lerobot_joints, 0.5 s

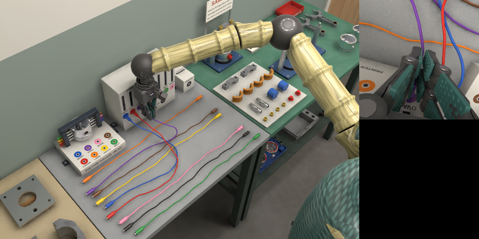R joints 114 23 64 82 -65 -79 60, 840 -41 94, -1 0 -100, 14 99 0, 5. Torso joints 471. Camera 131 654 1174, 41 -52 -75, -78 -63 0
{"j1.pos": 114.4, "j2.pos": 22.6, "j3.pos": 63.9, "j4.pos": 82.3, "j5.pos": -64.7, "j6.pos": -78.7, "j7.pos": 59.9, "grip.pos": 4, "t1.pos": 471.2}

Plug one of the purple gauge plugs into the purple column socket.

{"j1.pos": 114.8, "j2.pos": 22.9, "j3.pos": 63.6, "j4.pos": 82.9, "j5.pos": -65.1, "j6.pos": -78.2, "j7.pos": 60.1, "grip.pos": 17, "t1.pos": 471.1}
